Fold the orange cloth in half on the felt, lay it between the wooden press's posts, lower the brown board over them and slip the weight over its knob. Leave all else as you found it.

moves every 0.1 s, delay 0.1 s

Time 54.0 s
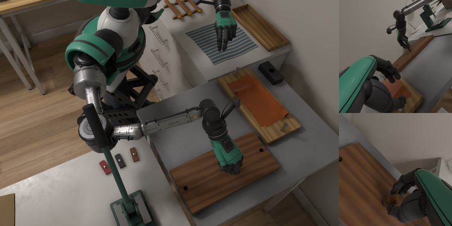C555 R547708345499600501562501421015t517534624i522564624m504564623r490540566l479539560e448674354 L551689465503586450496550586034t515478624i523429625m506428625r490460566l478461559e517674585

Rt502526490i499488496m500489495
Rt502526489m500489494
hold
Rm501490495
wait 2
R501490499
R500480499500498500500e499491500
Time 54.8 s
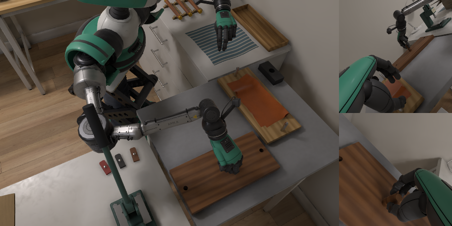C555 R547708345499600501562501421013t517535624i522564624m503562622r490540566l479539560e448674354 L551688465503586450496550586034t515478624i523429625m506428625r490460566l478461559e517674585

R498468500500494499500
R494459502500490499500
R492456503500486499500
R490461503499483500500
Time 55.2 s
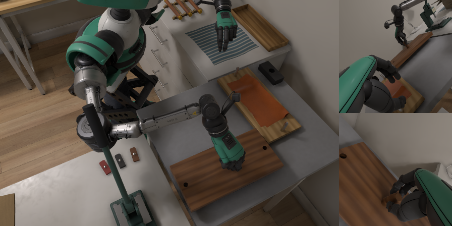C555 R546698345499600501567501426013t518536624i523565624m503562622r490540566l479539560e447671354 L551689464503587450496550586034t515478624i523429625m506428625r490460566l478461559e518674585

R490473502499482500500
R491482503500481500500
R490489503501481500500
R489491503500480499500
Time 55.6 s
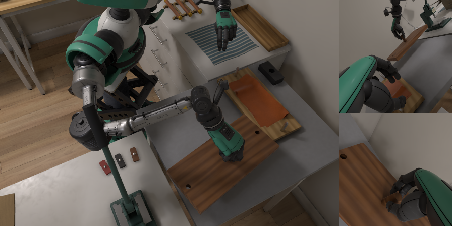C555 R542687345499600500583501444013t518536624i523565624m503562622r490540566l479539560e443669353 L551689464503586450496550586034t515478624i523429625m506428625r490460566l478461559e517674585

R489492502500481499500
R489492503500481499500e487499499
R490493503501481500500e489500499
R490492503500480500500e492499499
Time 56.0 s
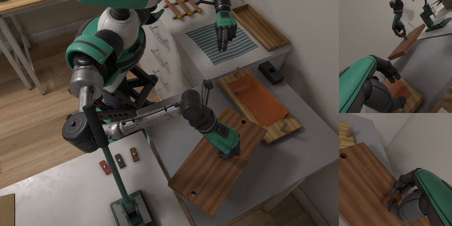C555 R538685346500600500595500469013t518536624i523565624m503562622r490540566l479539560e438670352 L551689464502587450496550586034t515478624i523429625m506428625r490460566l478461559e517674585

R490495503500481500500e494502499 Le500501500
R491492503500482500500
R490492502500484500500
R491495502500486500500
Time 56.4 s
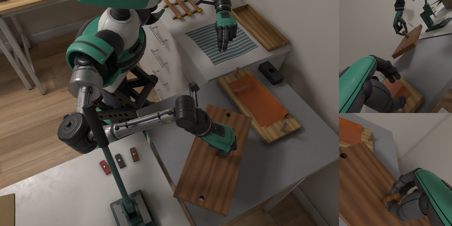C555 R535683347500600500600500495013t518536624i523565624m503562622r490540566l479539560e435670352 L551688464503586450496550586034t515478624i523429625m506428625r490460566l478461559e517674585

R494495502500490500500
R497495502500493500500
R498496502501496500500
hold
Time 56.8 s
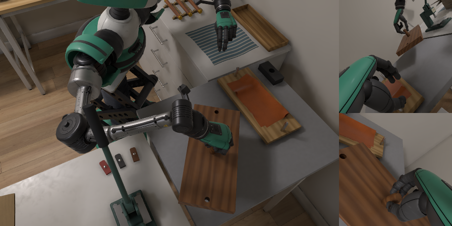C555 R532683348500600500599500511012t518536624i523565624m503562622r490540566l479539560e434670352 L551689464503587450496550586034t515478624i523429625m506428625r490460566l478461559e517674585

R499497501
hold
hold
B500500503
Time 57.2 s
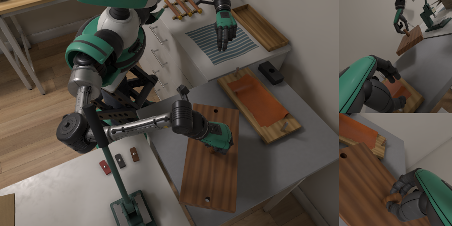C555 R532683348500600501599500512012t518536624i523565624m503562622r490540566l479539560e434671352 L551689464503587450496550586034t515478624i523429625m506428625r490460566l478461559e517674585

B500500513
L499499501 B500500528
B500500543
B500500556
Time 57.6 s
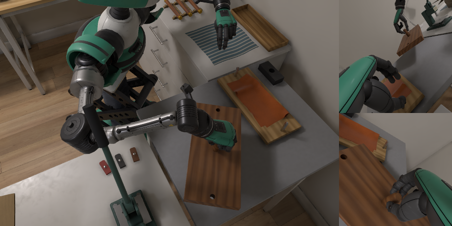C555 R537683351500600501599500516012t519536624i523565624m503562622r490540566l479539560e439671352 L551689468504587450493550586034t515478624i523429625m506428625r490460566l478461559e514674588

B500500566
B500500573
B500500578
B500500579
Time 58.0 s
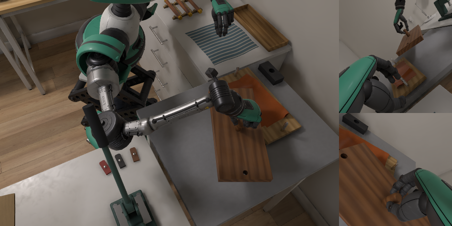C555 R559683371499600501595500533012t519536624i523565624m503562622r490540566l479539560e462671355 L552689489513587452478550584034t515478624i523429625m506428625r490460566l478461559e494674600

B500500577
B500500571
B500500562
B500500551
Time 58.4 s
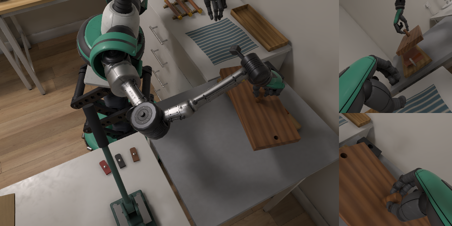C555 R579683401499600501585500552012t519536624i523565624m503562622r490540566l479539560e489671364 L548689514523586455461550577034t515478624i523429625m506428625r490460566l478461559e468674610

B500500537
B500500522
hold
hold
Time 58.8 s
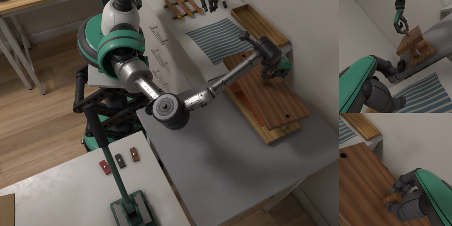C555 R588683418499600500579500561012t518536624i523565624m503562622r490540566l479539560e501671371 L544689527528586458452550572034t515478624i523429625m506428625r490460566l478461559e454674613

hold
R499500500500498499500 B500500500
R498502499500495499500
R498504498500494498500
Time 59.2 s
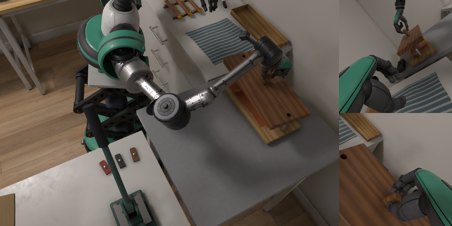C555 R588683418500600501578500562012t519536624i523565624m503562622r490540566l479539560e502671371 L544689527528587458452550572034t515478624i523429625m506428625r490460566l478461559e453674613

R498504497500494498500
R498506498500495498500
R498508499500496499500
R499510500
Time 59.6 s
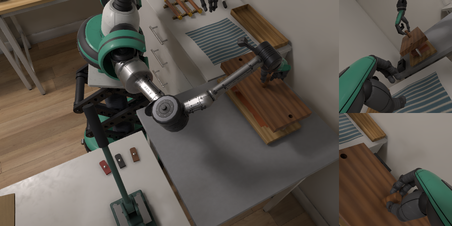C555 R588686417502600500573498568012t519536624i523565624m503562622r490540566l479539560e500672370 L544689527528587458452550572034t515478624i523429625m506428625r490460566l478461559e453674613

R499510501
R499510501
R499509500
R499504500
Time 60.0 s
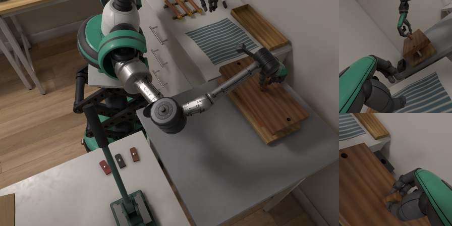C555 R587692417502600500572499570012t519536624i523565624m503562622r490540566l479539560e499674369 L544689527528587458452550572034t515478624i523429625m506428625r490460566l478461559e453674613

hold
hold
hold
hold
hold
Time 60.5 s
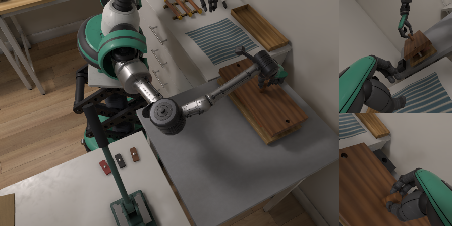C555 R587693417502600500572498569012t519536624i523565624m503562622r490540566l479539560e498674368 L544689527528587458452550572034t515478624i523429625m506428625r490460566l478461559e453674613

hold
R498496501
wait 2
R499496500
hold
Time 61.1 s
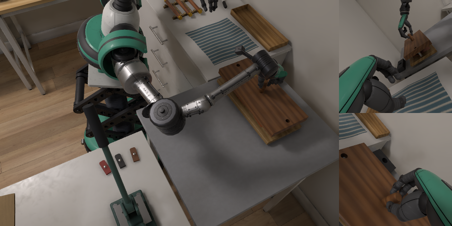C555 R587693417502600500572498569012t519536624i523565624m503562622r490540566l479539560e498674368 L544689527528587458452550572034t515478624i523429625m506428625r490460566l478461559e453674613

R499500500
R499506501
R499512500
R499514500
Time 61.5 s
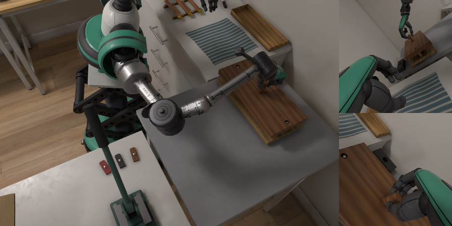C555 R587695417502600500572498569012t519536624i523565624m503562622r490540566l479539560e498674368 L544689527528587458452550572034t515478624i523429625m506428625r490460566l478461559e453674613

R499515500
R499512501
R499508500
hold
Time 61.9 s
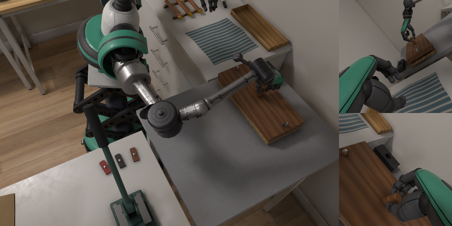C555 R587701416502600500572498569012t519536624i523565624m503562622r490540566l479539560e497676367 L544688527528586458452550572034t515478624i523429625m506428625r490460566l478461559e453674613

hold
hold
hold
hold
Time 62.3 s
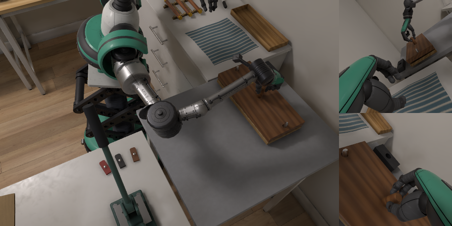C555 R587701416503600501572498569012t519536624i523565624m503562622r490540566l479539560e496676367 L544689527528586458452550572034t515478624i523429625m506428625r490460566l478461559e453674613

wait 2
R499501501t500514495i499493498m501495498
Rt500501500i500499500m500499500
R499500501t500499500i500501500m500501500
R500497500t500499500i500501500m500502500
R500489500t500498500i500502500m500502500
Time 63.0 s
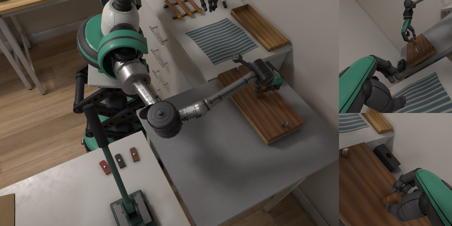C555 R587702417502600500572498569015t519535624i523566625m503563623r490540566l479539560e496676367 L544688527528586458452550572034t515478624i523429625m506428625r490460566l478461559e453674613

R500479502t500498500i500503500m500502500
R504469508500502500500t499488499i500509500m500510501
R509468518500504500500t498481500i500514501m502516502e518489512
R517479531500506500500t497479500i501518501m502521502
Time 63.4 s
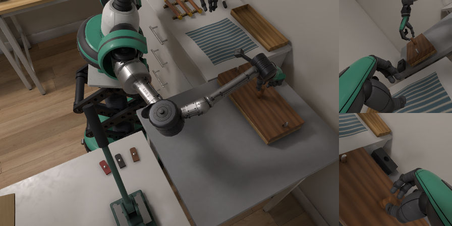C555 R588695418502600501572498569024t518530624i523571625m503567623r490540566l479539560e499675369 L544688527528586458452550572034t515478624i523429625m506428625r490460566l478461559e453674613

R522493542499507501500t498482500i501516500m502518501
R525503548499509501500i501509500m502510501
R526504549500509500500i500502500m501503500
R525511547500509500500i500498500m501498500
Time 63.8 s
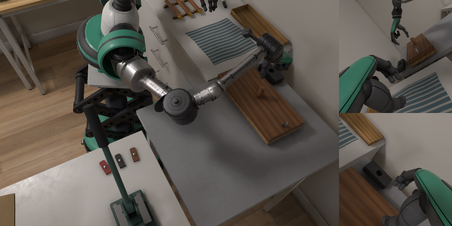C555 R596690433501600500579500562068t516507624i524590625m505590625r490540566l479539560e510672378 L544689527528587458452550572034t515478624i523429625m506428625r490460566l478461559e453674613

R523518544500509500500m500498500
R520526538500508500500e518502524
R517529531501506499500
R513525523501504499500
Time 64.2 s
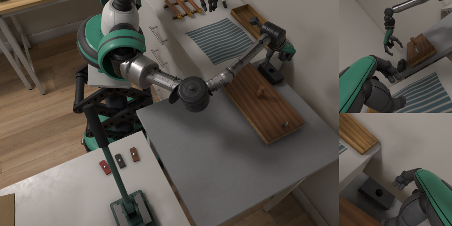C555 R605697450499600499586501552068t516505624i524589625m506588625r490540566l479539560e520672390 L544689527528586458452550572034t515478624i523429625m506428625r490460566l478461559e453674613

R508519516500503499500
R504510509
hold
R500500500
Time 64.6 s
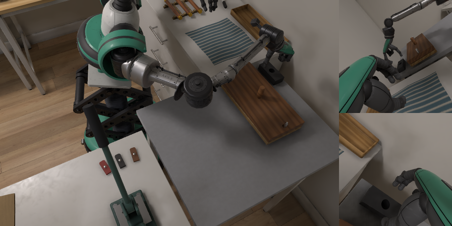C555 R609705458500600500588500548068t516505624i524589625m506588625r490540566l479539560e524674394 L544688527528586458452550572034t515478624i523429625m506428625r490460566l478461559e453674613

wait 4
R500500500
hold
hold
R502509498500502501500
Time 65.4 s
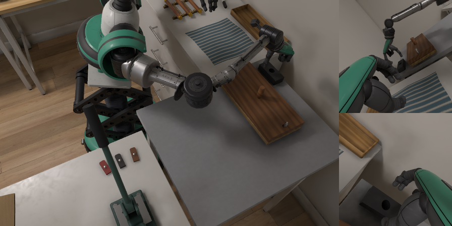C555 R609705458501600500588500548068t516505624i524589625m506588625r490540566l479539560e524674394 L544688527528586458452550572034t515478624i523429625m506428625r490460566l478461559e453674613

R503518497500504501500
R503526496
R502526497501502500500
R501524499
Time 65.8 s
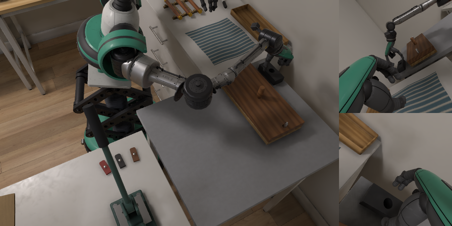C555 R610711457499600500589501545068t516505624i524589625m506588625r490540566l479539560e523676394 L544688527528586458452550572034t515478624i523429625m506428625r490460566l478461559e453674613

R500519500
R500511500
hold
R500500499
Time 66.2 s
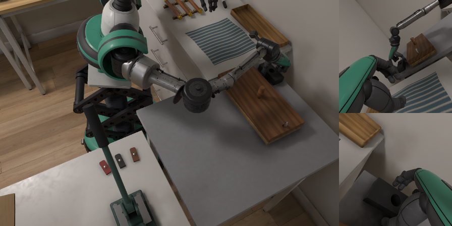C555 R611719457499600501590500544068t516505624i524589625m506588625r490540566l479539560e523680394 L544688527528586458452550572034t515478624i523429625m506428625r490460566l478461559e453674613

hold
hold
Rt499506500i500495500m500495500
hold
Rt500506500i500495500m500495500
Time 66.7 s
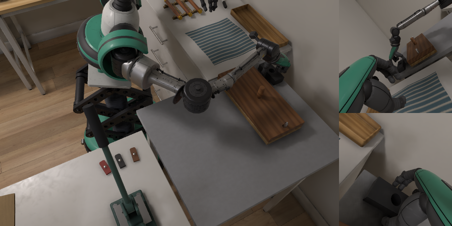C555 R611719456500600501590500544063t515508624i524586625m506586625r490540566l479539560e523680394 L544688527528586458452550572034t515478624i523429625m506428625r490460566l478461559e453674613

Rt500505500i500495500m500495500
Rt500504500i500495500m500495500
Rt500504500i500495500m500495500
Rt500504500i500495500m500495500
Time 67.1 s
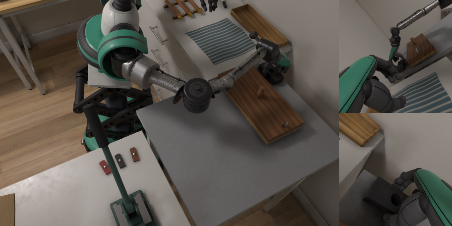C555 R611719456500600501590500544051t515514624i524580625m506579625r490540566l479539560e523680394 L544688527528586458452550572034t515478624i523429625m506428625r490460566l478461559e453674613

Rt500504500i500495500m500495500
Rt500504500i500498500m501500500
Rt500506499i500497499m500497499
Rt502520496i499490498m500490497r500500497l500500498
Rt503532491i498483497m499483495
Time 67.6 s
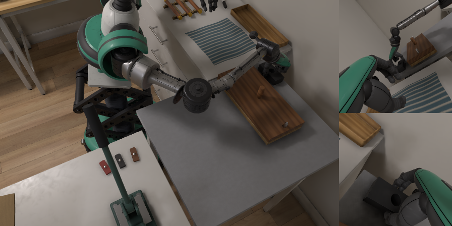C555 R611719456500600501590500544045t515517624i524577625m506577625r490540566l479539559e523680394 L544688527528586458452550572034t515478624i523429625m506428625r490460566l478461559e453674613

Rt503535489i498481496m499482494r500500497l501500497
Rt503536489i498480496m499481494r500500497
R499495500l501501498
R500487500m500481494r500500497l500500498
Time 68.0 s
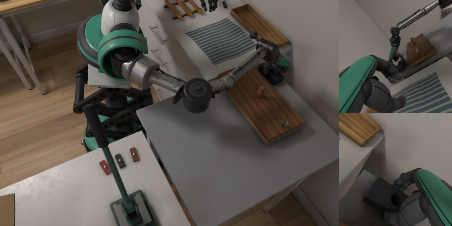C555 R611719456500600501590500544042t515519624i524576625m506576625r491540562l479539556e523680394 L544688527528586458452550572034t515478624i523429625m506428625r490460566l478461559e453674613

R500476500l500500498e501488501
R500464500500500499500r499500497l500500498
R497454499
R496452496t504537488r500501498l500501498
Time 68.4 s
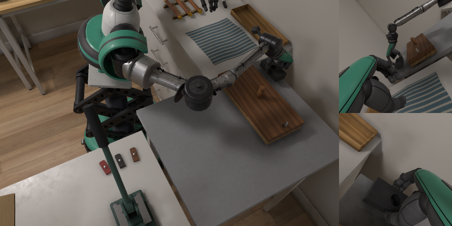C555 R611711456499600500590500544042t515518624i524575626m506575625r490540559l479540554e523677394 L544689527528587458452550572034t515478624i523429625m506428625r490460566l478461559e453674613

R492454488
R486462475
R480467464500500499500r499501499l500501499
R477471458e477493470
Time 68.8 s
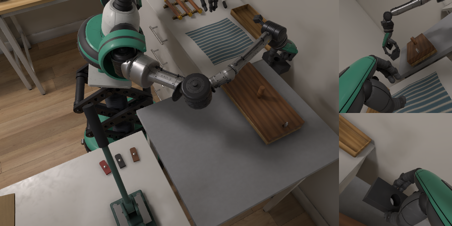C555 R607696450500600500590500544042t515518624i524575626m506575625r490541557l479541552e522672391 L544689527528586458452550572034t515478624i523429625m506428625r490460566l478461559e453674613

R475476457e476495471
R476482459499500500500r500501499e476497474
R478489463e475500476
R481494466e475501478
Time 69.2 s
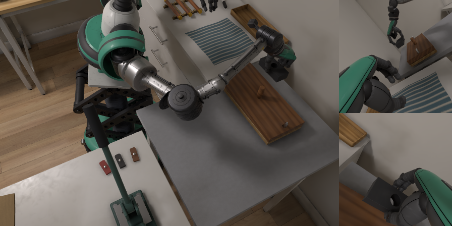C555 R598688433501600500590499544042t515518624i524575626m506575625r490542556l478542551e512670379 L544688527528586458452550572034t515478624i523429625m506428625r490460566l478461559e453674613

R482498469
R484499471
R486498476
R488498481
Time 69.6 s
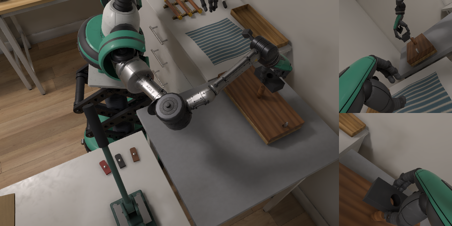C555 R592689420501600500590499544042t515518624i524575626m506575625r490542556l478542551e503671372 L544689527528587458452550572034t515478624i523429625m506428625r490460566l478461559e453674613

R492497488
R496496495
hold
hold
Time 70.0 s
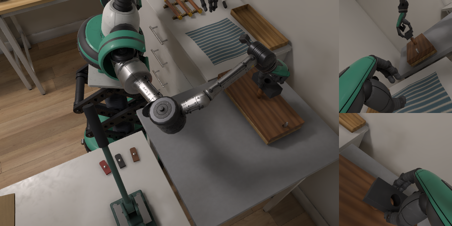C555 R589689416501600500590499544042t515518624i524575626m506575625r490542556l478542551e499672369 L544689527528587458452550572034t515478624i523429625m506428625r490460566l478461559e453674613

hold
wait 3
R498495501
hold
hold
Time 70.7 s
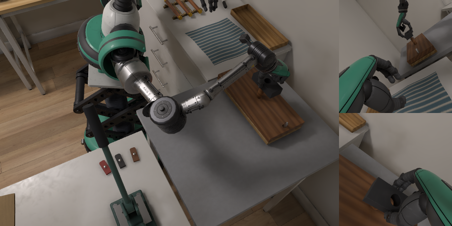C555 R589689416501600500590500544042t515518624i524575626m506575625r490542556l478542551e499672369 L544689527528587458452550572034t515478624i523429625m506428625r490460566l478461559e453674613

hold
R497500503502500501500
R495505505503500502500
R495509505
